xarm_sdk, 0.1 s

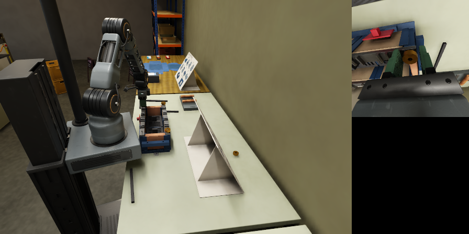R 283 352 139, 1 0 -100, 20 98 0, 37. Base. Camera 97 -736 682, 31 80 -51, 94 -35 2
arm.set_servo_cartesian([283.2, 352.2, 139.3, 180.0, 0.4, 168.6])
arm.set_gripper_position(333)
base.move(0.0, 0.0, 0.0)

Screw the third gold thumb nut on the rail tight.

arm.set_servo_cartesian([283.2, 351.3, 139.2, 180.0, 0.4, 196.1])
